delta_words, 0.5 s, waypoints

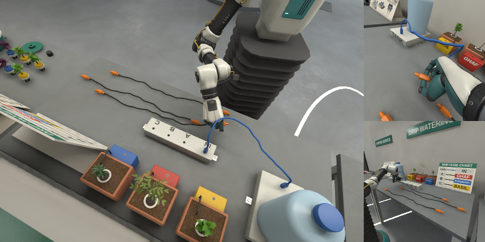R 218 622 394, 38 92 -7, -1 -7 -100, 3, tips 18 33 106, 19 59 108, 6 43 63, -9 41 57, -21 41 52. Base. Camera 681, 7 83 55, 100 -9 0

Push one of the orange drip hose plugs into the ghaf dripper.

R up 2 tipaway 0 close 3t500506496i501494498m500501499r499501499l500502498 B500500500
